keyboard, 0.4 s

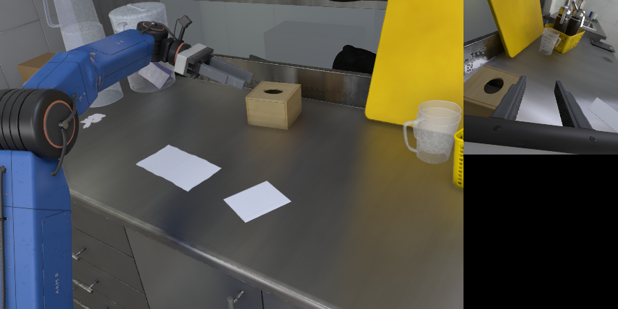R -17 426 1051, 87 35 -35, -33 -12 -94, 52. Camera 1432, -6 52 85, 99 11 0

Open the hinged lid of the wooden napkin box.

> d13 f10 w34 i1 e5 l7
